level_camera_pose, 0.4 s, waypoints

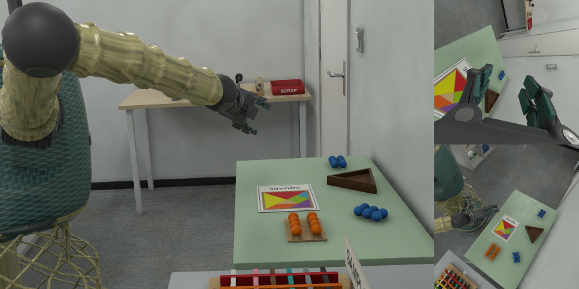R 79 317 1410, 39 44 81, 51 -84 21, 64. Camera 560, -2 27 96, 100 6 0
R520579602539544581551416521064

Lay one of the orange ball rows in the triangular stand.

R523586594540573556522433571064
